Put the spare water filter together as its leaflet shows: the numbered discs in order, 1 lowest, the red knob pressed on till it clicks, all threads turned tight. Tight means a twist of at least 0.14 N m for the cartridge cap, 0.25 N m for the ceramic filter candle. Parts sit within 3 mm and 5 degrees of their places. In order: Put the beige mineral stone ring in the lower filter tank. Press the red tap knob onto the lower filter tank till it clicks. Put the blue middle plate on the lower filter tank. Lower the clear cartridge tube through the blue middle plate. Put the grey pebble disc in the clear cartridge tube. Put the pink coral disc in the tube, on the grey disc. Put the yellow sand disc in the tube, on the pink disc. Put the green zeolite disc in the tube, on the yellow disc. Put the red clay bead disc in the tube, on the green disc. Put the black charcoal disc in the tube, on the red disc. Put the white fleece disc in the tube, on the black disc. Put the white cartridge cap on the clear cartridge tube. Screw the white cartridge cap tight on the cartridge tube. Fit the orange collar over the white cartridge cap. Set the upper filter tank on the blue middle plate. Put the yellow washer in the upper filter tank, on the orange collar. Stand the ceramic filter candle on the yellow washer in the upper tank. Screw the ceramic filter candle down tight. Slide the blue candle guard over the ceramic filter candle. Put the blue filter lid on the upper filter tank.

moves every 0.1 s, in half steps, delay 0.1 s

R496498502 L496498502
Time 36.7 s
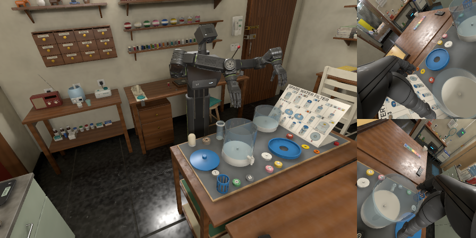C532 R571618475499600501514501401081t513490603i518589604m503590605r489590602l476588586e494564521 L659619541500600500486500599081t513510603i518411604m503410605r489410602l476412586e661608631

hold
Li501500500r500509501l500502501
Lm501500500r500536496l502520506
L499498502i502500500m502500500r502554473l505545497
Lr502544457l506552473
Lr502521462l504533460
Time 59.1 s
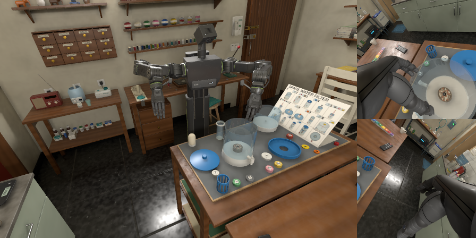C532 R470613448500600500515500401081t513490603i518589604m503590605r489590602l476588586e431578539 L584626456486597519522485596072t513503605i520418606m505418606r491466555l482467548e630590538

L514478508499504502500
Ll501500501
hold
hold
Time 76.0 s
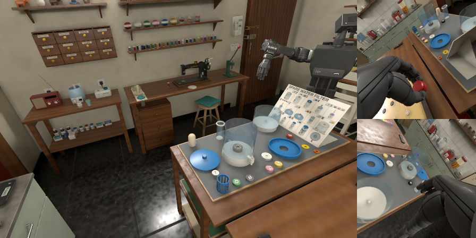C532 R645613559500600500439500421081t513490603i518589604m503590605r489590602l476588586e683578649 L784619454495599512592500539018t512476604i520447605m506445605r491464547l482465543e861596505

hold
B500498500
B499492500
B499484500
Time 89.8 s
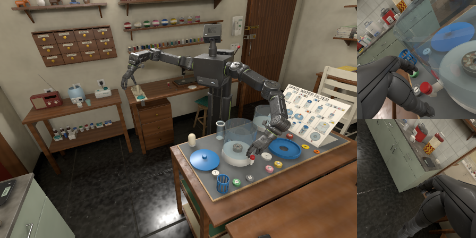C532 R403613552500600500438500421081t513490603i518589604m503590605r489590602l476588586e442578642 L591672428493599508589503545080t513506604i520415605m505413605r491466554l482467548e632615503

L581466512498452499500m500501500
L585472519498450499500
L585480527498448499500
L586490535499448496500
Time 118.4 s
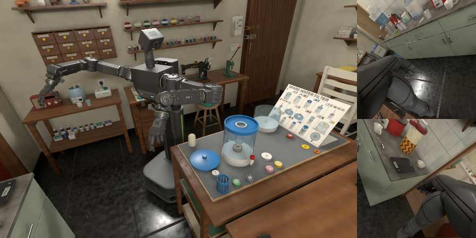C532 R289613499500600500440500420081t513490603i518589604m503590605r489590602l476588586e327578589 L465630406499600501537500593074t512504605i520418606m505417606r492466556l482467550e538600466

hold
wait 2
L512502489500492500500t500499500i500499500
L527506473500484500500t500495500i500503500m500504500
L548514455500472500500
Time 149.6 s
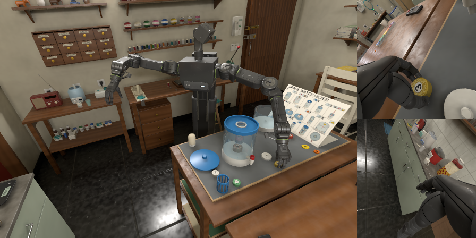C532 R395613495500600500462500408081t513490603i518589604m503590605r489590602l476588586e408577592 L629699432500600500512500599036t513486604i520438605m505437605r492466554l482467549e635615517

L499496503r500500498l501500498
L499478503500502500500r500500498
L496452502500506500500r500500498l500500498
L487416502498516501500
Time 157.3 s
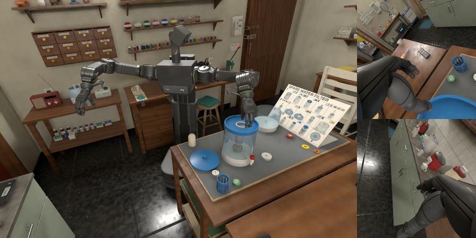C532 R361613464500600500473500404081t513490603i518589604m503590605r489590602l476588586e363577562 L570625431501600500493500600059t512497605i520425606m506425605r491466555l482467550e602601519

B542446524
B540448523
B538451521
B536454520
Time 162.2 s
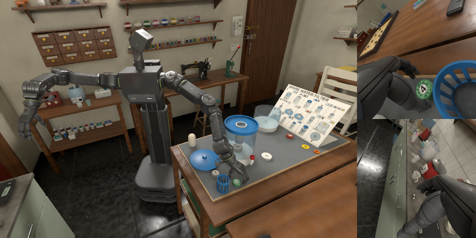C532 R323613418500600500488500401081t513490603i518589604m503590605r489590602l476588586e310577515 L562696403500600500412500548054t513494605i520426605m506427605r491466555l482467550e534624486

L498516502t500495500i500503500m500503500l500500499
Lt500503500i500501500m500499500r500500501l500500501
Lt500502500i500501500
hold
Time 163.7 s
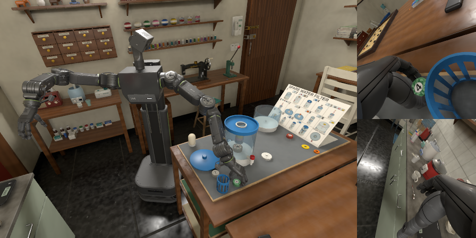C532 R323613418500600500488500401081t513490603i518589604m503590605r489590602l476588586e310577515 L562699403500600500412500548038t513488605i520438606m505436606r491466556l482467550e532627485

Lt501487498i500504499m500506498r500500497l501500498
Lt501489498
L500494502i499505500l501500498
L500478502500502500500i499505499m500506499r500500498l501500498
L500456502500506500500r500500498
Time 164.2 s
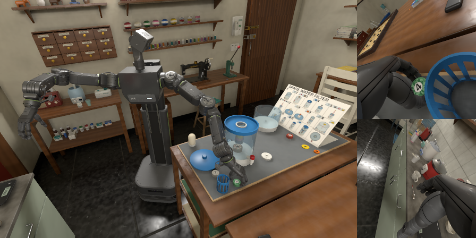C532 R323613418500600500488500401081t513490603i518589604m503590605r489590602l476588586e310577515 L562699403500600500412500548036t513486604i520438606m505437605r492466553l482467548e532627485

L498426502500518500500r500500498l500500498
L496404503500530500500
L493386504500540500500r500500498l500500498
L487378505500546500500t501488498i500505499r500500498
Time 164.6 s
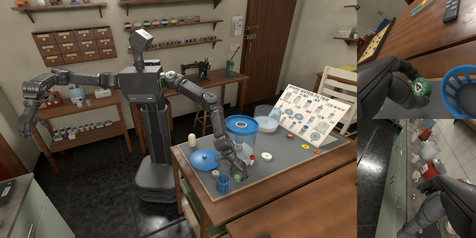C532 R323613418500600500488500401081t513490603i518589604m503590605r489590602l476588586e310577515 L562688403500600500418500557036t513486604i520438605m505438605r492466551l482467546e537622489

L479374506500548500500t501487498i500506499m500506498r500500498l500499498
L469376508500550500500t501485498m500507498r500499498
L457378511500550502500
L446384515500550502500l500499499
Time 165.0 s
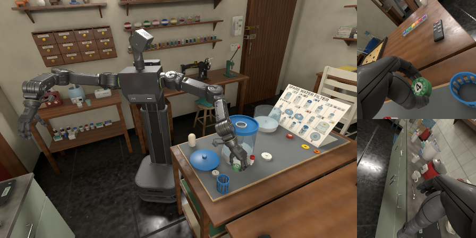C532 R323613418500600500488500401081t513490603i518589604m503590605r489590602l476588586e310577515 L558669403500600500436500576035t513486604i520439605m506438605r492466548l482466544e545614496

L436388519500550502500i499507499r500499499
L427396525500550500500
L420402528500550500500
L414408531500550500500
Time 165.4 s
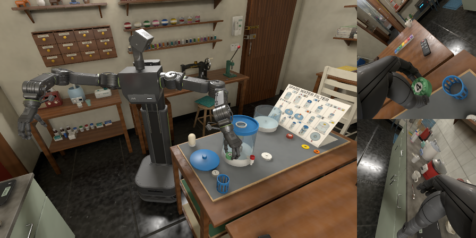C532 R323613418500600500488500401081t513490603i518589604m503590605r489590602l476588586e310577515 L548651406500600500458500591035t513486605i520439605m506438605r492465548l482465543e549608502

L409414534500550502500
L406420539500550502500
L400426542500550502500r500499499
L399432547500550502500
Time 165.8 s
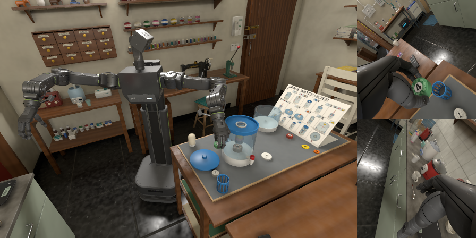C532 R323613418500600500488500401081t513490603i518589604m503590605r489590602l476588586e310577515 L534638411500600500484500599035t513486605i520439605m506438605r492465547l482465543e551604506

Re502500498 L398438549500550502500e504482507
L396444551500550502500
L397450555500550502500
L403456556502546502500
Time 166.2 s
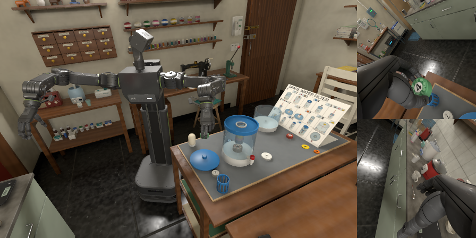C532 R323613418500600500488500401081t513490603i518589604m503590605r489590602l476588586e310577515 L518628419500600499512501599035t513486605i520439605m506438605r492464547l482465543e552602509

L418466549502540502500
L436476539502530502500
L460486524
L478494514500510502500
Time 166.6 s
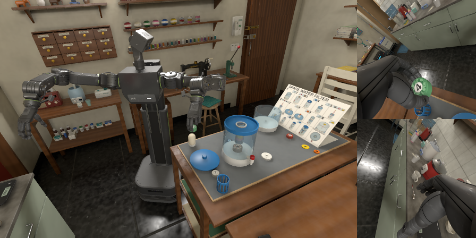C532 R323613418500600500488500401081t513490603i518589604m503590605r489590602l476588586e310577515 L506623426500600500532500595035t513486605i520439605m506438605r492464547l482465543e552601509

hold
hold
hold
hold
B499502500
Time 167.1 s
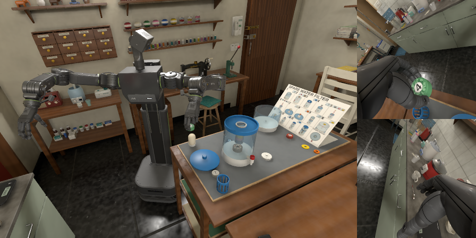C532 R323613418500600500488500401081t513490603i518589604m503590605r489590602l476588586e310577515 L504623427499600500535500594035t513486605i520439605m506438605r492464547l482465543e552601509

B495509500
B489519500
B483529499
B478538499
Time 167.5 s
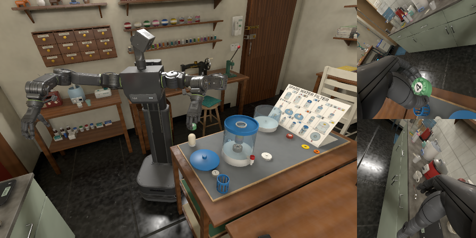C532 R327614420501600500488500401081t513490603i518589604m503590605r489590602l476588586e314577517 L508623429500600500535500594035t513486605i520439605m506438605r492464547l482465543e556601511

B474545499
L504500501500500500500 B471550499
B469554499
B468556499
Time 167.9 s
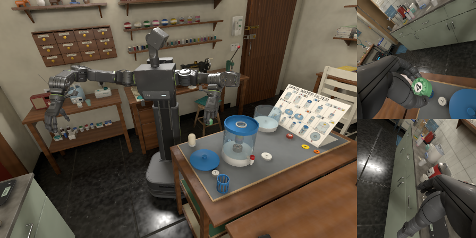C532 R350613430500600500488500401081t513490603i518589604m503590605r489590602l476588586e334577526 L531623438499600500535500594035t513486605i520439605m506438605r492464547l482465543e576600519

B468557499
B468555499
B470552499
B473547500
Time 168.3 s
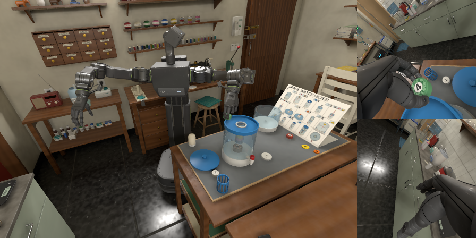C532 R376613441500600500487500401081t513490603i518589604m503590605r489590602l476588586e360577537 L557623449499600500535500594035t513486605i520439605m506438605r492464547l482465543e602601529

B477540500
L494498501 B481532499
B487523499
B493513500
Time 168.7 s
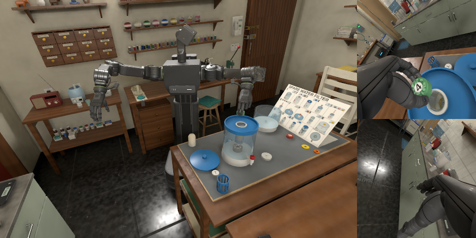C532 R394613449500600500487500401081t513490603i518589604m503590605r489590602l476588586e379577545 L574623456499600500535500594035t513486605i520439605m506438605r492464547l482465543e621601536

Lt502485497
hold
hold
hold
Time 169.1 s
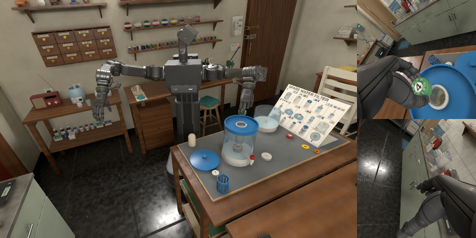C532 R395613449500600500487500401081t513490603i518589604m503590605r489590602l476588586e383577547 L575623456500600500535500594035t513486604i520439605m506438605r492464547l482465543e625601538

hold
hold
hold
hold
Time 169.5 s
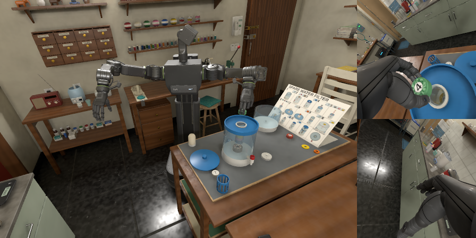C532 R395613450500600499487499401081t513490603i518589604m503590605r489590602l476588586e382577547 L576623457499600500535500594035t514486604i520438605m506438605r492464547l482465543e625601538

hold
hold
hold
L502514502
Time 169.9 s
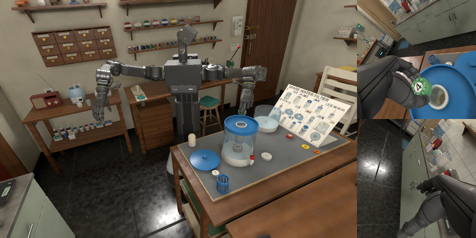C532 R395613449500600500487500401081t513490603i518589604m503590605r489590602l476588586e382577547 L576623457500600500535500594035t514486604i520438605m506438605r492464547l482465543e625601538

L504528501
L504540501
L502542502500502498500
L500530502
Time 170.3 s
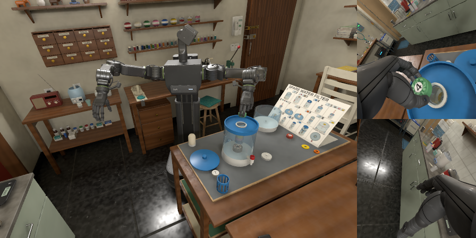C532 R395613450500600500487500401081t513490603i518589604m503590605r489590602l476588586e382577547 L577627456500600500535500594035t514486604i520438605m506438605r492464547l482465543e625601539

L500516502
hold
Lt500486498
hold
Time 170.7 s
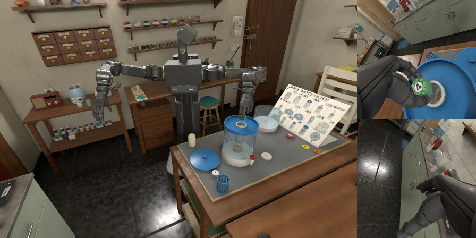C532 R395613450500600500487500401081t513490603i518589604m503590605r489590602l476588586e382577547 L577630456500600500536500593035t514486604i520438605m506438605r492464547l482465543e625601540

hold
L500514502498500502500
L498528500
L498536502498500502500
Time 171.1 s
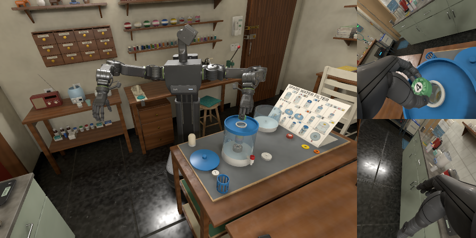C532 R395613450500600500487500401081t513490603i518589604m503590605r489590602l476588586e382577547 L577631456500600500536500593035t513486605i520439605m506438605r492464547l482465543e625602540

L500536502
L500532502
L500528502
hold
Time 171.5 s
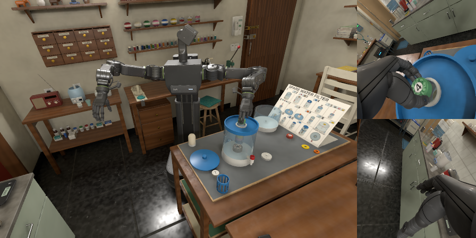C532 R395613450500600500487500401081t513490603i518589604m503590605r489590602l476588586e382577547 L577637456499600499536501593035t513486605i520439605m506438605r492464547l482465543e626602541

hold
hold
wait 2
Lt501493499i499503499m500504499
Lt499500500i500501500m500501500
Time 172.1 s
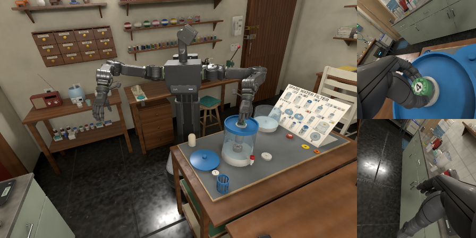C532 R395613450500600500487500401081t513490603i518589604m503590605r489590602l476588586e382577547 L577639456499600499536501593035t513486605i520439605m506438605r492464547l482465543e626602541

Lt500501500i500499500m500499500
L498494502t500501500i500498500m500498500
L498476502t500501500i500497500m500497500
L502454502500498500500t500502500i500497500m500497500
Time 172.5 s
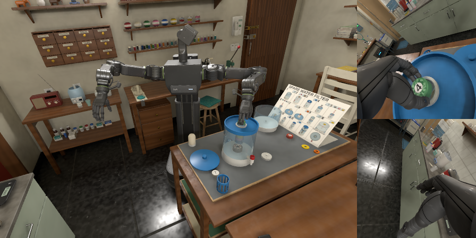C532 R395613450500600500487500401081t513490603i518589604m503590605r489590602l476588586e382577547 L577639456499600499536501593039t513488605i520437605m506436605r492464547l482465543e626602541

L519430494500486500500t500507500i500491500m500492500r500501503l500500502
L540418484500474500500t500508500i500490500m500490500l500501503
L574432470500462500500r500502506l500502505
L603454462500456500500m500496500r500500504
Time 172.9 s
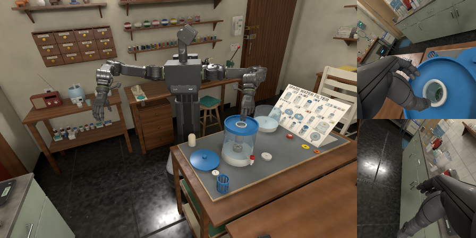C532 R395613450500600500487500401081t513490603i518589604m503590605r489590602l476588586e382577547 L579630455499600499531501595052t513494605i520429605m506429606r492465549l482466544e625602540

L623486462500452500500t500501500r500500502l500500503
L632510469500450498500r500500502l501500501
L636532478500448498500r500501503l501500501
L636546486500448498500
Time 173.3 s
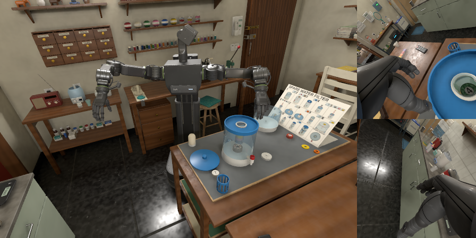C532 R395613449500600500487500401081t513490603i518589604m503590605r489590602l476588586e382577547 L596626449499600500506500600059t513497605i520426605m506425606r492466553l482467548e625601540

L632558497500448498500l500500501
L628566508500450498500l500500501
L623572520500450498500
L618576527500450498500
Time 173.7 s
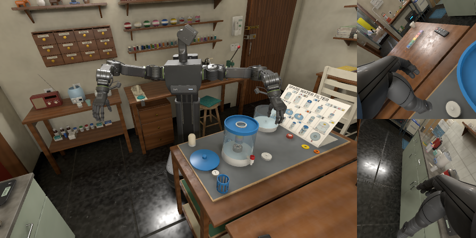C532 R395613450500600500487500401081t513490603i518589604m503590605r489590602l476588586e382577547 L617634447499600500478500598059t513497605i520426605m506425606r492466555l482467550e627601544

L614580536500450498500
L607582543500450498500
L602582550500450498500
L597582555500450498500
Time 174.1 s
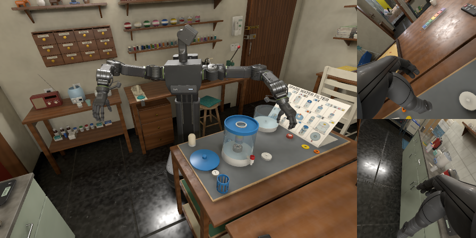C532 R395613450500600500487500401081t513490603i518589604m503590605r489590602l476588586e382577547 L636646452499600499452500588059t513497605i520426605m506425606r492466556l482467550e628601549

L593582563500450498500
L588582568500450498500
L583582575500450500500
L577582578500450500500
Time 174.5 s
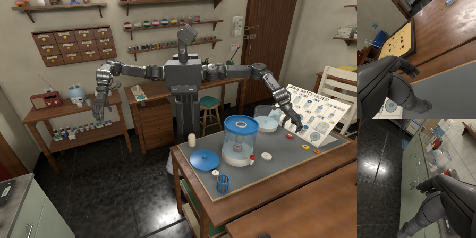C532 R395613450500600500487500401081t513490603i518589604m503590605r489590602l476588586e382577547 L651660461500600499430500571059t513497605i520426605m506425606r492466556l482467550e628600552

L574580583500450500500
L571578585502448500500
L566576591502450498500
L562576591502450498500
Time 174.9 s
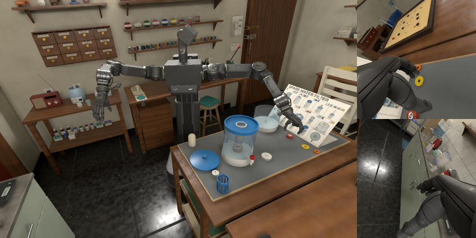C532 R395613450500600500487500401081t513490603i518589604m503590605r489590602l476588586e382577547 L663673473499600499413500549059t513497605i520426605m506425606r492466556l482467550e629600554

L558572594500450498500
L552568591500452500500
L541554579500460500500
L529540563500470500500
